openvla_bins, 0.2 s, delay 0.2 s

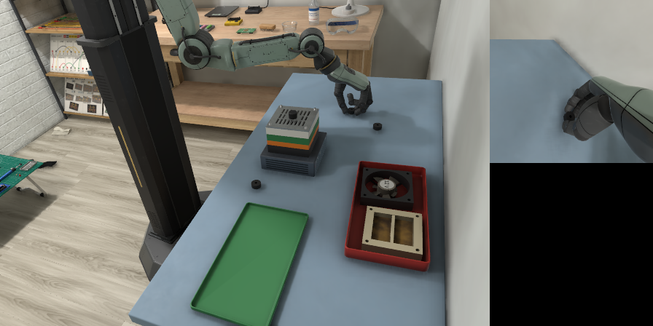R 342 -175 1180, 12 79 60, 98 0 -20, 16, tips 20 39 148, 31 74 149, 8 74 150, -13 48 79. Camera 623, -12 -79 -60

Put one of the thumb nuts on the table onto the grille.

127 127 126 128 128 128 0 128 129 128 128 126 128 128 128 128 128 128 126
